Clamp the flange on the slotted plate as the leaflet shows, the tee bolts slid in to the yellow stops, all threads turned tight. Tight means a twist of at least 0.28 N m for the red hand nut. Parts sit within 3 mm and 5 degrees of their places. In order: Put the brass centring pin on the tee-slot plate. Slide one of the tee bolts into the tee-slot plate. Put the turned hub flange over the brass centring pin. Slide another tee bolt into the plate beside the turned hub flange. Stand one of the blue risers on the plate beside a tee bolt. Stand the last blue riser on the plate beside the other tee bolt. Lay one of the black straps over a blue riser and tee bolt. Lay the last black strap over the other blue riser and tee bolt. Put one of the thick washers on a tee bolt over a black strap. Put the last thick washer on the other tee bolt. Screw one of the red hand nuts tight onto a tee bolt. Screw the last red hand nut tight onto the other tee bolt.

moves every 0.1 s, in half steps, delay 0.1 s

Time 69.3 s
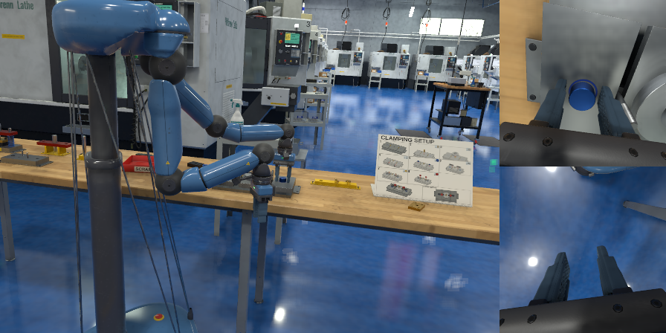C515 R513638578500600500470500596038e437604569 L545641701500600500402500522044e466577685

L500460500
L500434502
L494420504
L477428517
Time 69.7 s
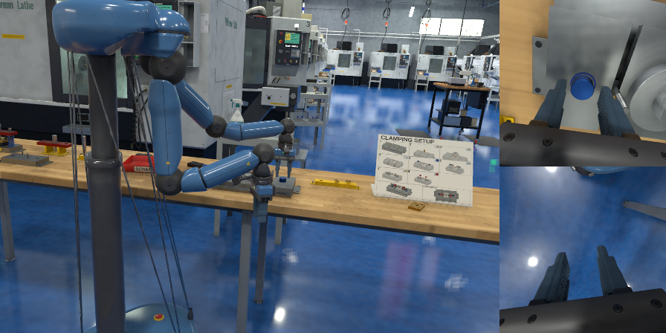C515 R513638578500600500470500595038e437604569 L544631701501600500402501522044e466577685

L454452536498498502500
L434476553498496502500
L421492566500496500500
L415500570502496498500
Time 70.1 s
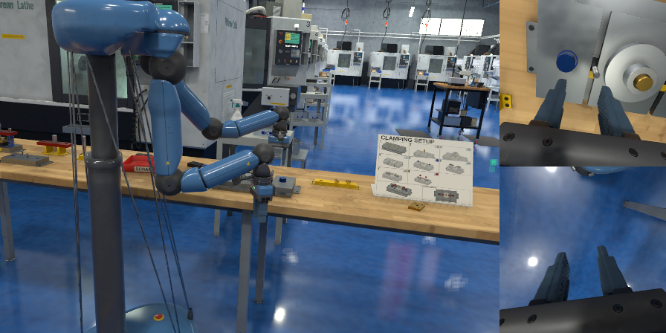C515 R513638578500600500470500595038e437604569 L536621708500600499402500521044e461581688

L415500570506494492500
L417500570507494488500
L417500570508496490500
L417500570506496494500
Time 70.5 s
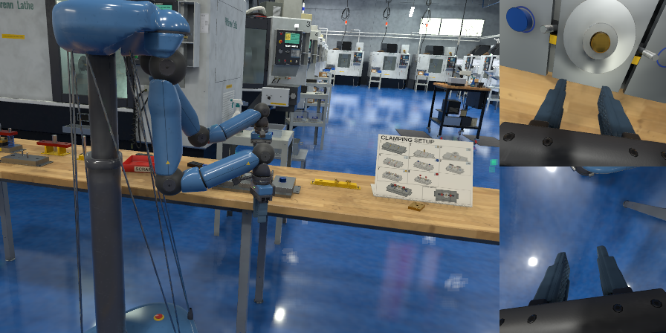C515 R513638579500600500470500595038e437604569 L517621724507600503402506517044e445591691

L417500570506496494500
L417500570506496496500
L417500570506496500500
L415500570506494502500
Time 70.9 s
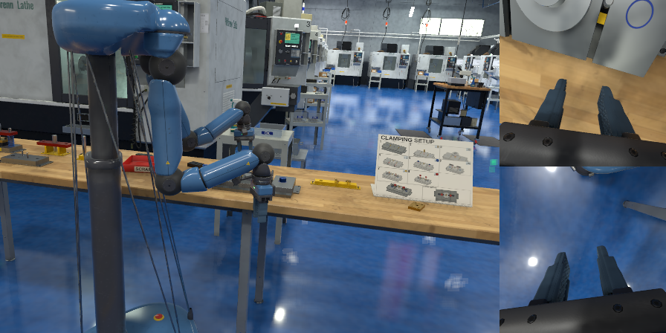C515 R513638578500600500470500595038e437604569 L499621740512599507402511514044e432596693

L415500570508494500500
L415500570508496500500
L415498570504496502500
L415498570502494504500
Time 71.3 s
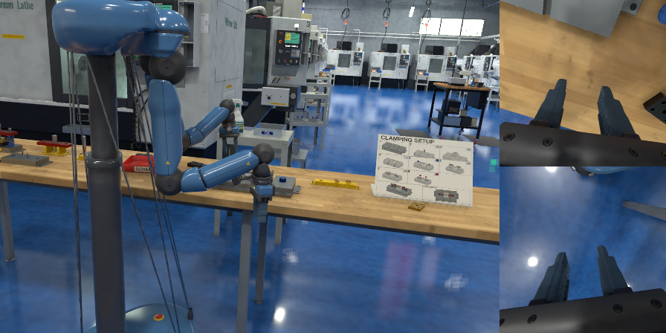C515 R513638578500600500470500596038e437604569 L480621755512599512401510511044e424598695

L415500570504494504500
L415500568502496506500
L413500568498496508500
L413500568496494506500
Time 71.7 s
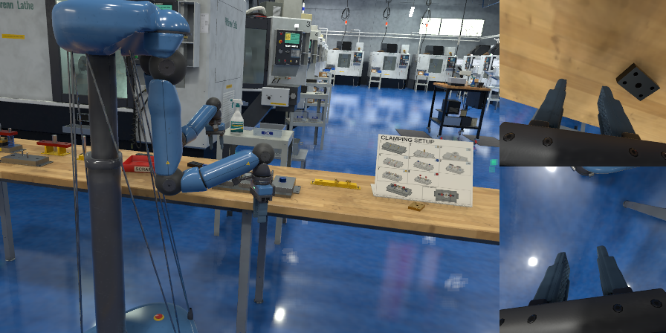C515 R513638578500600500470500595038e437604569 L461621771509599514401508508044e419598700

L413498568498494504500
L415498568496496506500
L415500566490496506500
L415500564488494507500
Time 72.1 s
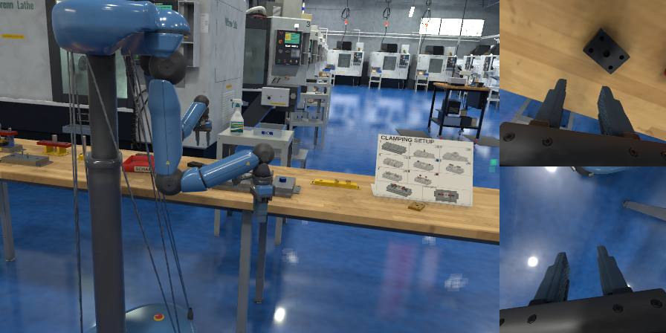C515 R513638578500600500470500595038e437604569 L442621786504599511400504504044e416595709

L413498566490494504500
L415504566492496504500
L419518564492496502500
L432530553494496502500
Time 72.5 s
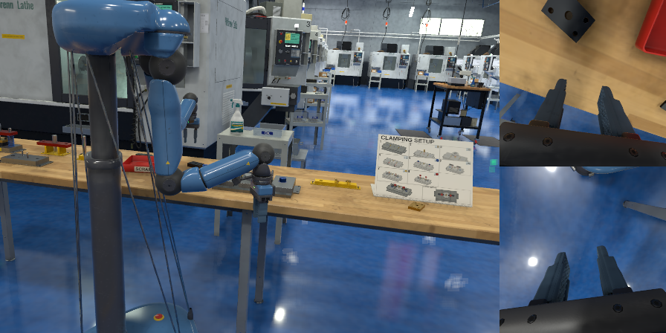C515 R513638578500600500470500596038e437604569 L421622802500600502400500500044e409585726

L452536536
L475528521
L492512508
hold
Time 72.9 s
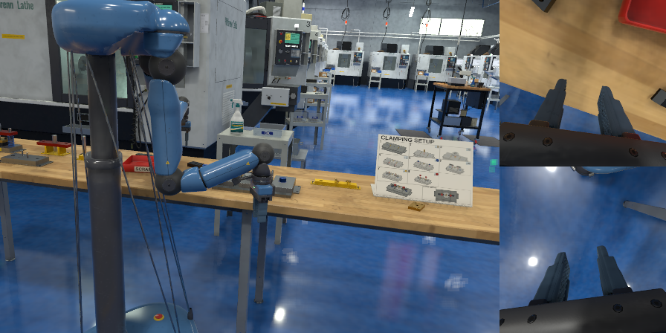C515 R512638579500600500470500595038e437604569 L411629809500600500400500498044e407583730

hold
hold
B498501502
B492505510
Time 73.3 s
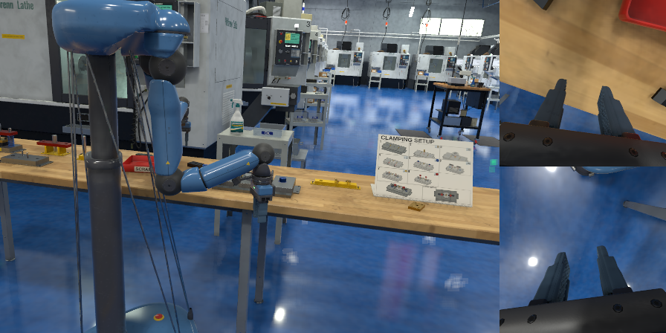C515 R513638578500600500470500595038e437604569 L411629809500600500400500498044e407583730

L498500500 B483511520
B475517529
B468520536
B464523541
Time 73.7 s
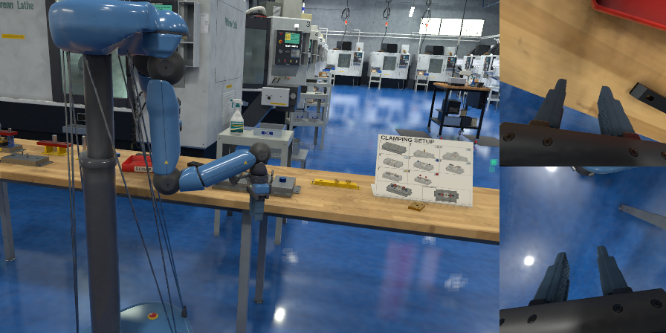C515 R508639586500600500465500594038e432604574 L395628811499600501400499493044e393583732

B462524544
B463523543
B466520539
B472517533
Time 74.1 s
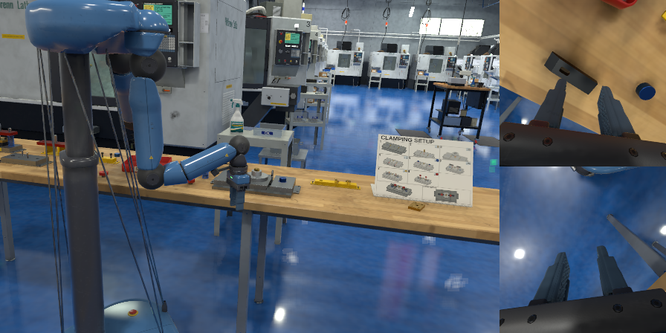C515 R490638606500600500453500588038e418604583 L348629814500600500402500480044e359583735

B479513525
B487509516
hold
hold
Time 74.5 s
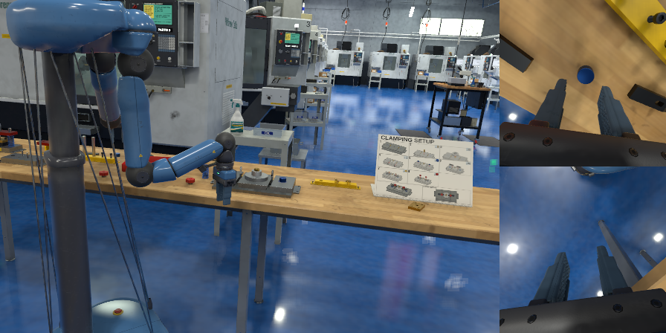C515 R479638616501600500446500584038e409604587 L320629811500600500404500472044e337583734

hold
hold
hold
hold
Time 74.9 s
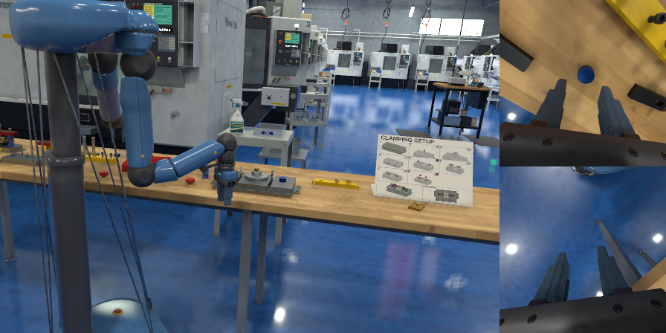C515 R481639616500600500446500584038e410604587 L323629812499600500404499472044e338583734

hold
hold
hold
hold
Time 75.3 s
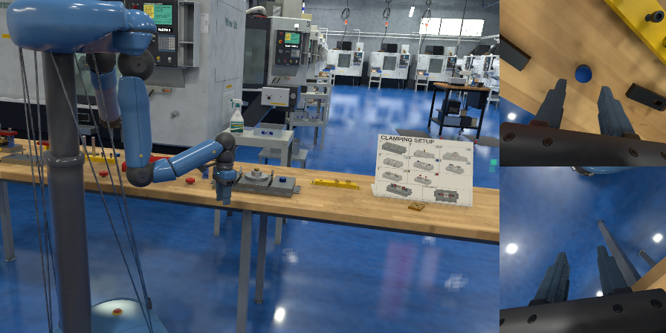C515 R480638616500600500446500584038e409604587 L321629812500600500404500472044e338583734

L500518500500500500508
L496538502
L494552502
L496554502
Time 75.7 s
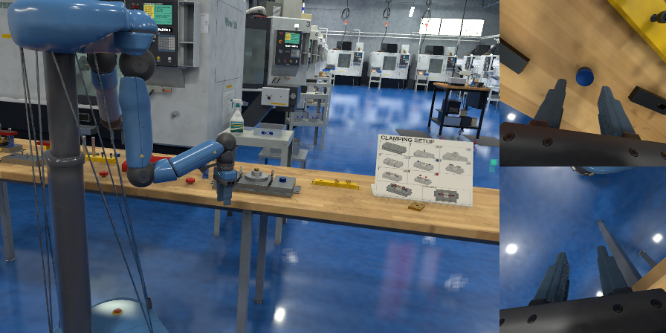C515 R480638615500600500446500584038e409604587 L321633812499600500404499472050e338583734

L498552502
L498546502
L500538500
L500532498
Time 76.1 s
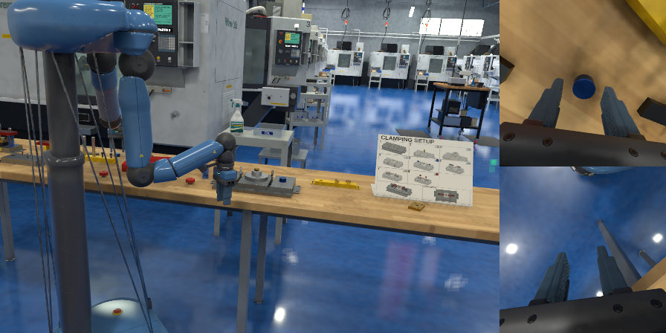C515 R480638616500600500446500584038e409604587 L321645812500600500404500472052e338583734

L500518500
hold
L500500500
hold
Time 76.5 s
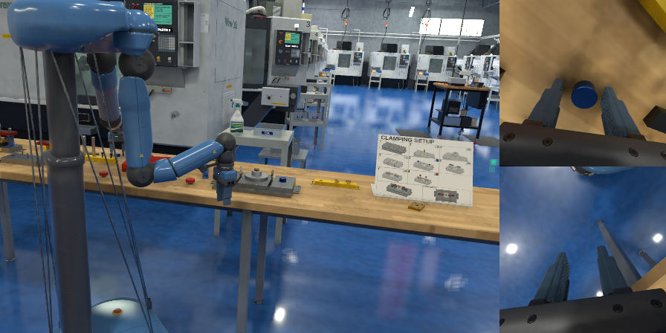C515 R480638616500600500446500584038e409604587 L321649812499600500404500472052e338582734

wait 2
L498498500
hold
L498500500
hold
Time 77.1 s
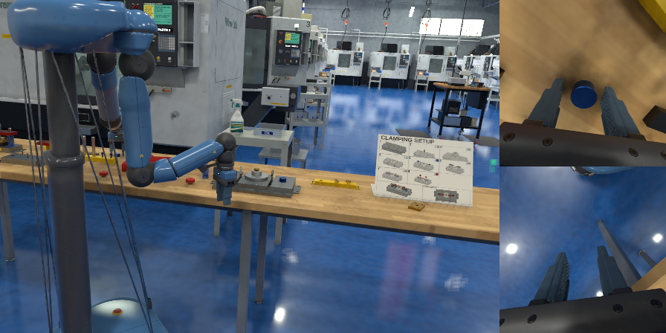C515 R480638616500600500446500584038e409604587 L320649812500600500404500472052e337582734

hold
hold
L500498500500500500469
hold
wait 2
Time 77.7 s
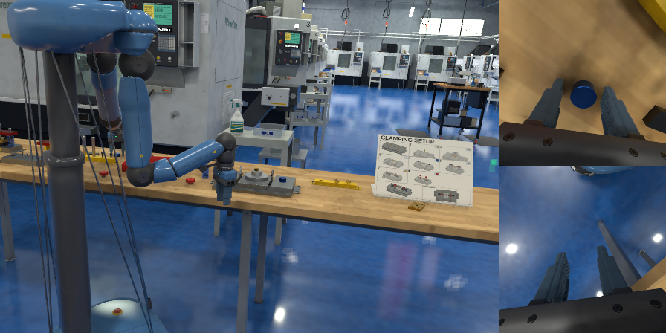C515 R480638616500600500446500584038e409604587 L320649812499600500404500472044e337582734

hold
hold
L504488496
L514468491
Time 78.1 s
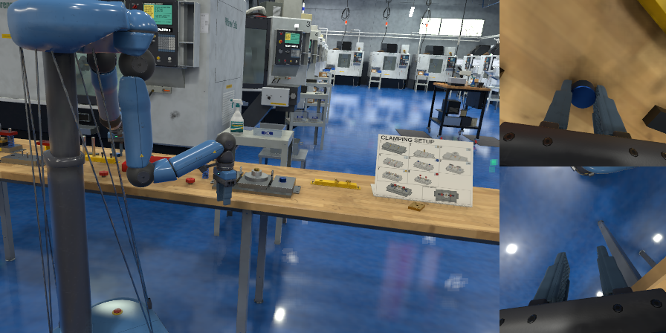C515 R480638616500600500446500584038e409604587 L320649812500600500404500472031e337582734

L529446483500502500500
L547430472500506500500
L560424463500506498500
L564424461500506498500
